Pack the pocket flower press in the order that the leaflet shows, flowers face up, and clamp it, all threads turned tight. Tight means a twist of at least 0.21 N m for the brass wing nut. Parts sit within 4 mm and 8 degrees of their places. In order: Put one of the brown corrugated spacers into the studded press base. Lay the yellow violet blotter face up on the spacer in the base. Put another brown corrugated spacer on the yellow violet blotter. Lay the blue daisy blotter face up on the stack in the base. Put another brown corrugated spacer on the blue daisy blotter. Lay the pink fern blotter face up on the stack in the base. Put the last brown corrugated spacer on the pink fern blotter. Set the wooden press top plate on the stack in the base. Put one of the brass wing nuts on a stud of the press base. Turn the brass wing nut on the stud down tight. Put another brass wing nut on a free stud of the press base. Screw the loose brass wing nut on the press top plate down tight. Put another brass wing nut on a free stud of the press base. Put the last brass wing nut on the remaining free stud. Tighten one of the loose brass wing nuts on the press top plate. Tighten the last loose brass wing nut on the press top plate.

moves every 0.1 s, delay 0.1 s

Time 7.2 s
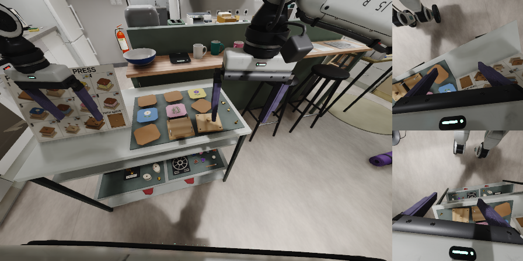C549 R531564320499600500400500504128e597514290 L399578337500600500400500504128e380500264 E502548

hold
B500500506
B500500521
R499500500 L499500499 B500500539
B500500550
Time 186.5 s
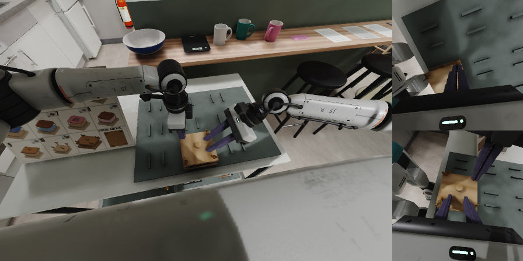C558 R511614310435575488481500598038e621551286 L487613319500600500499500600004e417537292 E490557

hold
hold
hold
L501501502500522500500
L501501502500545500504
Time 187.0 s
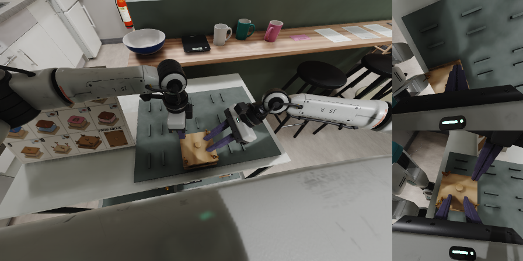C558 R511614310435575488481500598038e621551286 L487613319500600500499500600002e417537292 E490557

L501501502500554500500
L501501502500555500500
L501501502500555500500
L501501502500555499500
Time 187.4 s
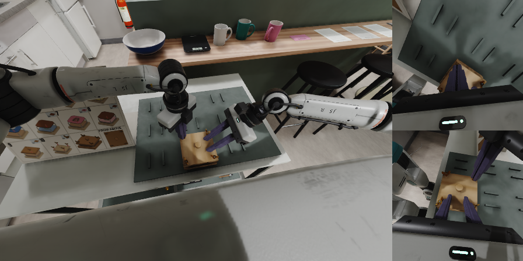C558 R511614310435575488481500598038e621551286 L487613319500600500567501575002e417537293 E490557

L501501502500555499500
L501501502500555499500
L501501502500555499500
R502512499500500498500 L501501502500555499500
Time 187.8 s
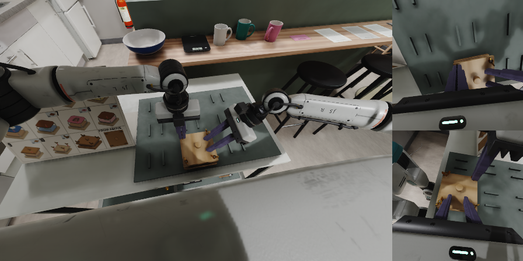C558 R511614310435575488481500598038e621551286 L487613319499600500600501502002e417536293 E490557

L501501502500555499500
L501501502500555499500
L501501502500555499500
L501501502500555500500
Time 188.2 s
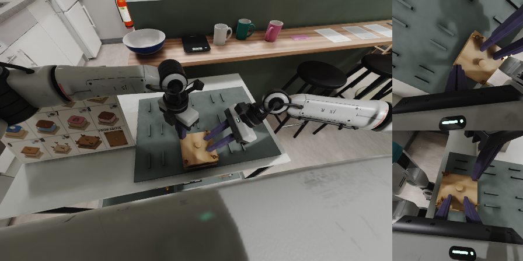C558 R511614310435575488481500598038e621551286 L487613319500600500569500428002e417536293 E490557

L501501502500555500500e502495501
L501501502500555499500
L501501502500555499500
L501501502500555499500
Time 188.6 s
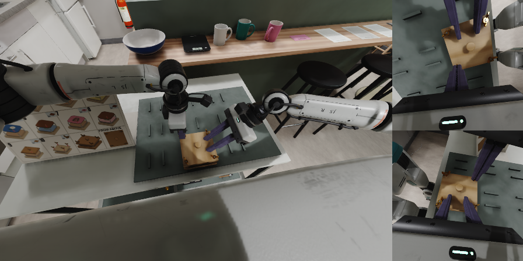C558 R511614310435575488482500598038e621551286 L487613319500600500495500400002e417534293 E490557

L501501502500555499500
L501501502500555499500
L501501502500555499500
L501501502500555500500
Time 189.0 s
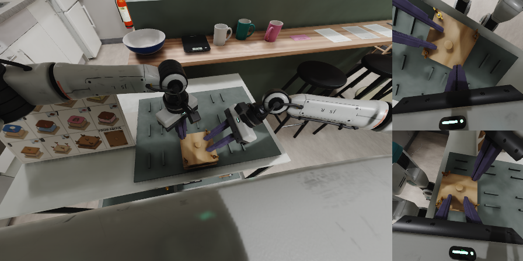C558 R511614310435575488482500598038e621551286 L487613319500600500423500436002e417534293 E490557

L501501502500555500500
L501501502500555500500
L501501502500555499500
L501501501500555500500
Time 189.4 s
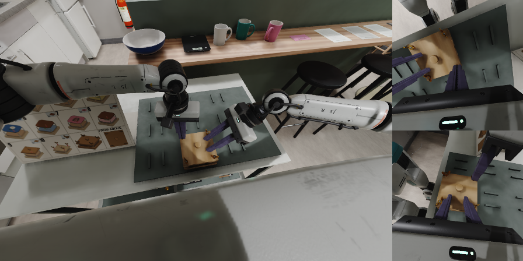C558 R511614310435575488482500598038e621551286 L487613319500600500401500512002e417534293 E490557

L501501501500555500500
L501501501500552500500
L501501501500533500500
hold
